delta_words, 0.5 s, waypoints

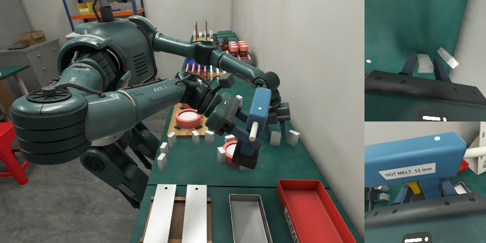R 155 304 411, 80 50 -33, -38 -1 -93, 58. L 306 481 634, 25 96 -11, 89 -27 -36, 40. Base. Camera 513, -4 52 85, 100 8 0

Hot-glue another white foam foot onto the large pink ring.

R up 1 tipaway 0 close 2 L right 0 tipaway 0 close 10 B500500500
